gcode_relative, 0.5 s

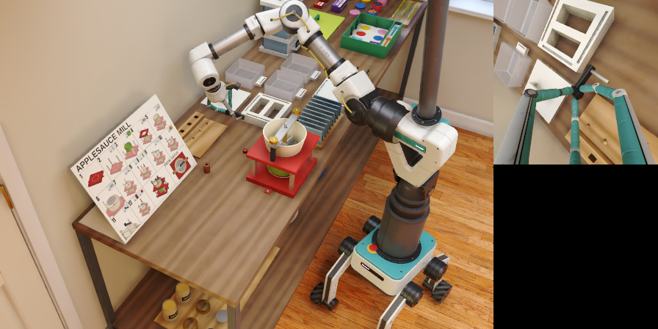R 284 -695 844, -47 -15 -87, 82 27 -50, 17, tips 0 -12 198, 15 7 199, -15 7 199. Base. Camera 1375 553 2119, -50 -53 -69, -73 69 0

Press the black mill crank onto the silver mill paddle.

G91 G1 X30.4 Y62.5 Z4.1 A11.7 B-30.5 C-2.3 S2.6
M100 (index) 0.0 1.1 0.0
M100 (middle) -0.8 1.8 -0.1
